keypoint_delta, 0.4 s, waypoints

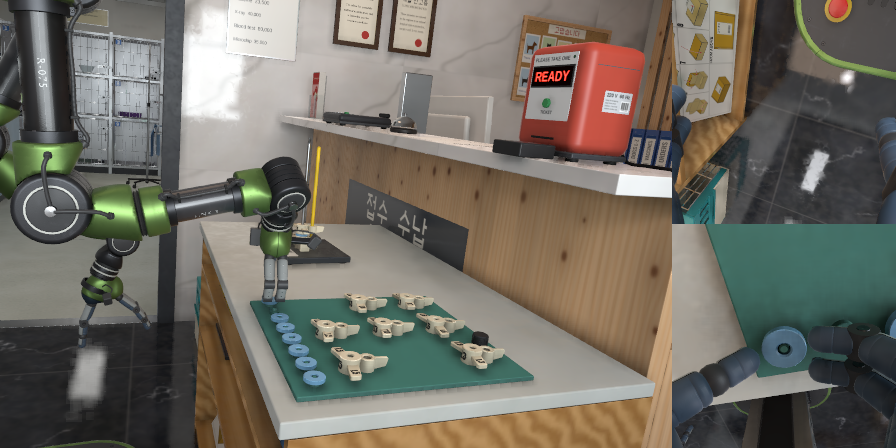R -90 354 957, 0 100 0, 22 0 -98, 30, tips 0 -24 129, 12 23 131, -12 23 130. L -482 570 1210, 22 97 11, -87 24 -42, 126, tips 0 75 145, 12 -74 147, -12 -74 147. Base. Camera 1118, 2 21 98, 100 -9 0

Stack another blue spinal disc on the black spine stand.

R499506500502500496500500505t500502500i500498500m500498500 L500500500 B500500500
